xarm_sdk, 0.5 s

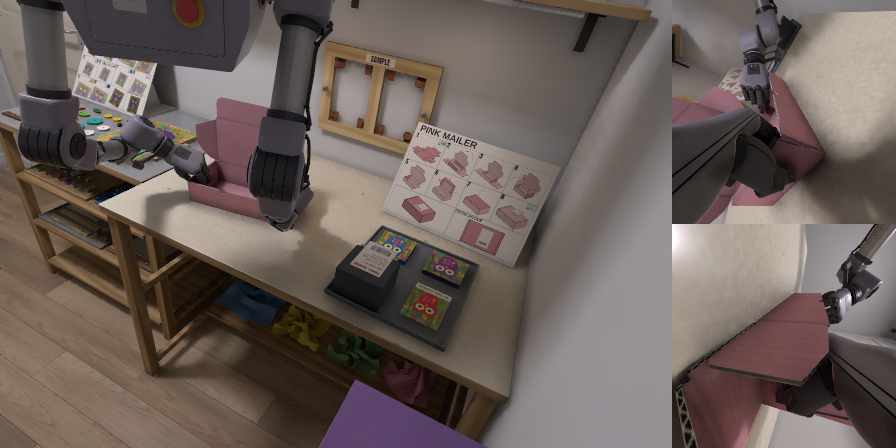R 286 -145 37, 84 -14 -52, 18 98 3, 0, tips 11 39 123, 21 50 126, 5 51 125, -12 43 56, -28 40 51. L 302 83 36, 37 -21 -90, 24 96 -12, 5, tips 14 -33 124, 21 -53 120, 5 -54 120, -12 -46 60, -27 -39 52. Base. Camera -766 -271 676, 82 -6 -56, 1 -99 12
right.set_servo_cartesian([285.8, -145.4, 37.0, 176.4, 58.5, 166.6])
right.set_gripper_position(0)
right.move_thumb(11.1, 39.1, 123.4)
right.move_index(20.7, 50.2, 125.6)
right.move_middle(5.0, 51.1, 125.2)
right.move_ring(-11.7, 42.5, 55.8)
right.move_little(-27.8, 40.3, 50.6)
left.set_servo_cartesian([301.9, 82.7, 35.7, -172.3, 24.1, 169.3])
left.set_gripper_position(45)
left.move_thumb(14.1, -33.4, 124.1)
left.move_index(21.1, -52.9, 120.4)
left.move_middle(5.0, -54.0, 119.6)
left.move_ring(-12.0, -46.1, 59.5)
left.move_little(-27.4, -38.6, 51.9)
base.move(0.0, 0.0, 0.0)

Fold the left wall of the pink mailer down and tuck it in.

right.set_servo_cartesian([283.2, -145.1, 34.1, 176.8, 58.1, 167.0])
right.move_thumb(19.4, 73.3, 106.2)
right.move_index(18.7, 27.8, 114.7)
right.move_middle(5.0, 38.9, 118.8)
right.move_ring(-11.6, 42.6, 55.7)
right.move_little(-27.6, 40.4, 50.5)
left.set_servo_cartesian([296.4, 84.8, 28.1, -170.9, 21.8, 169.9])
left.set_gripper_position(0)
left.move_thumb(19.9, -72.4, 106.3)
left.move_index(20.5, -47.5, 119.3)
left.move_middle(5.0, -46.4, 117.7)
left.move_ring(-11.8, -42.9, 60.9)
left.move_little(-27.2, -37.8, 55.3)
base.move(-0.1, 0.0, 0.0)
